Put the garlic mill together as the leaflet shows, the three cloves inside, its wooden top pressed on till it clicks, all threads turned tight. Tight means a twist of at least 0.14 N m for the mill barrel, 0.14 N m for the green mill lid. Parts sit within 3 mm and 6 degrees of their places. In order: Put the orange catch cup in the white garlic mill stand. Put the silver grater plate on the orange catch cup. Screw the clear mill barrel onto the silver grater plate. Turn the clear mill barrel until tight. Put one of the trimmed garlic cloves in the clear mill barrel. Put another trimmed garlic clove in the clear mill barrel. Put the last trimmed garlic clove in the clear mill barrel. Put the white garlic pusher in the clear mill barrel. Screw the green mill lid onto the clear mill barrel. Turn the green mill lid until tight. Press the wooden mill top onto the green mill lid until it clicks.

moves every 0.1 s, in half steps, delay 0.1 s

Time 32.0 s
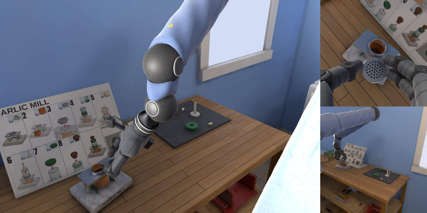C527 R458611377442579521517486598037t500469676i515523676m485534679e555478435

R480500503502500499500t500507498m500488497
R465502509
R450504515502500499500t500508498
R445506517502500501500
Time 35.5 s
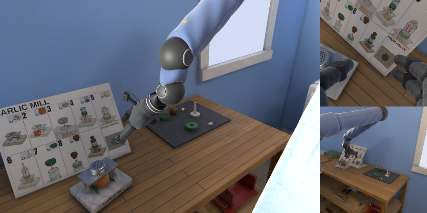C527 R464603416437567540537480591073t500451677i515546678m485547678e581476445

R561494604504518501500
R561498604502518499500
R562500606502518499500e586502518
R562504606504518499500e576504515
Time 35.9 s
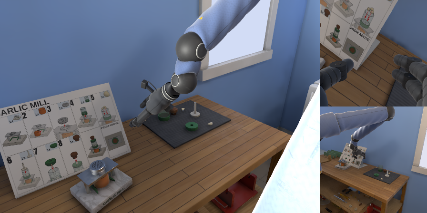C527 R477603439443566549548479585073t500451677i515546678m485547678e599476449

R561508604504518499500e574510513
R561512602504518501500e570516512
R561518604504518501500
R557520596504516501500e579548516
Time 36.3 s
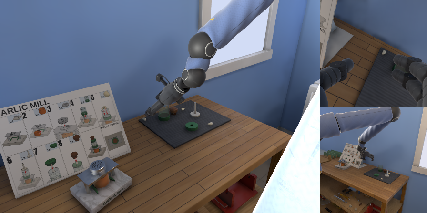C527 R492606465450564558560477577073t500451677i515546678m485547678e614478451

R553522587504514501500e590576519
R546522572504514501500e583586517
R535518555504510501500e563566510
R521510534504506501500e536538505
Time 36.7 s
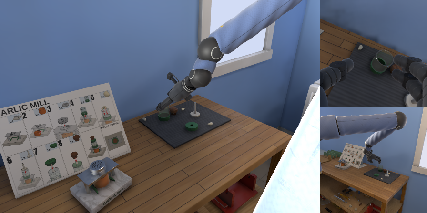C527 R502611480455563563566475571073t500451677i515546678m485547678e630492454

R508502512e517516502
Re504508501
hold
hold
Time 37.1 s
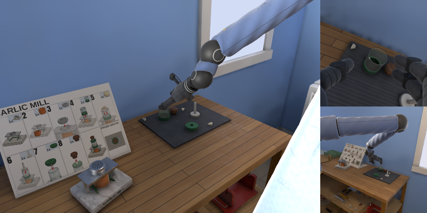C527 R502611480455562564566475571073t500451677i515546678m485547678e631494454

R496498507492500494500
R492498515480500487500
R485498523469500477500
R484502527463500471500
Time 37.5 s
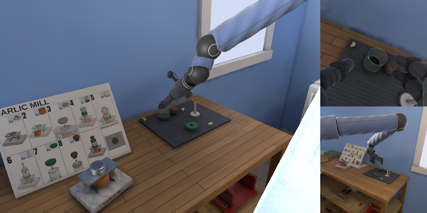C527 R500612484462576553563479575073t500451677i515546678m485547678e628490454

R482504534456502466500
R481508538451502464500
R479512539448500462500
R481516536451500464500
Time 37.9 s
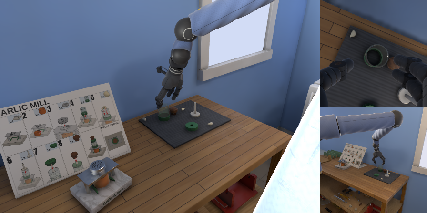C527 R498615492484596522560491580073t500451677i515547678m485547678e611487453

R481522530456500468500
R485526523466500474500
R491532513479500483500
R495534505492502492500
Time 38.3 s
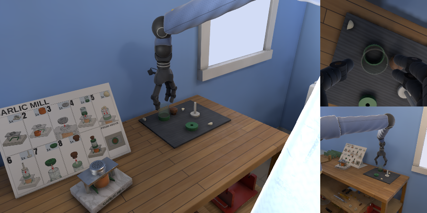C527 R495621496498600501559500581073t500451677i515547678m485547678e590493451

R500530500499502496500
R501522498501500498500
R499510496
hold
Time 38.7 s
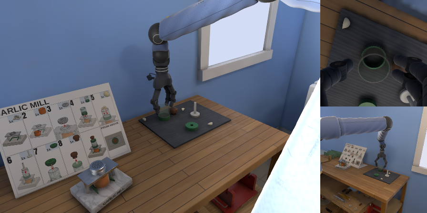C527 R495626496500600500560500580073t500451677i515547678m485547678e586496451

R499498498
hold
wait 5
Rt500505500i500495500m500495500
hold
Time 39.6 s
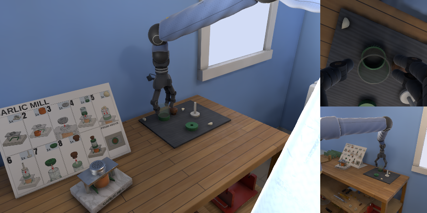C527 R495626496500600500560499580072t500452677i515546678m485546678e586496451

Rt500505500m500495500
Rt500505500i500495500m500495500
Rt500505500i500495500m500495500
Rt500505500m500495500
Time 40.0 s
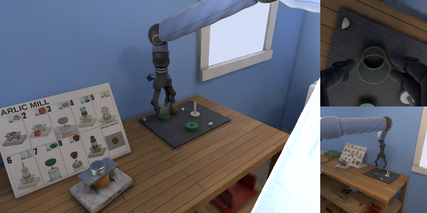C527 R495626496500600500560499580059t500458677i515540678m485540678e586496451

Rt500505500i500496500m500495500
Rt500505500i500496500m500495500
Rt500505500i500496500m500495500
Rt500500499i500496500m500500501
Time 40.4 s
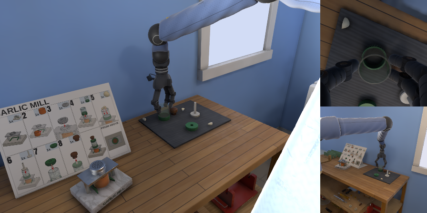C527 R495626496500600500560499580051t500462677i515536678m485536678e586496451

Rt500504499i500498500m500497500
Rt500509498i500495499m500494498
Rt500514497i500492498m500490497
hold
R501494498i500491498
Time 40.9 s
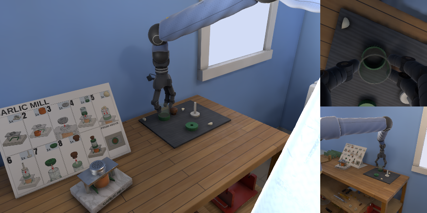C527 R495626496500600500560499580049t500464676i515535678m485535678e586496451

R501490498
R499482496
R499474496
R499472498
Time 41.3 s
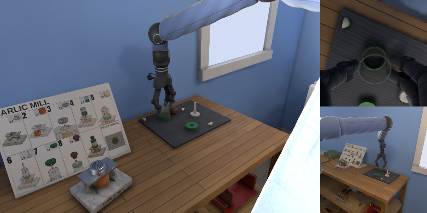C527 R496624496500600501560499580049t500464676i515535678m485535678e587495451

R499478498
R499486498
hold
hold
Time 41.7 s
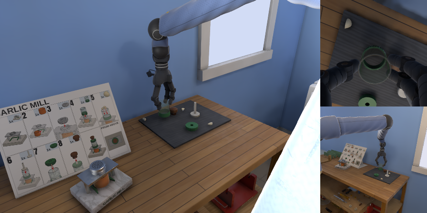C527 R496621496500600501560499580049t500464676i515535678m485535678e587493450

R499496496
hold
R499496496
hold
R498490494
R497480490
R492468477
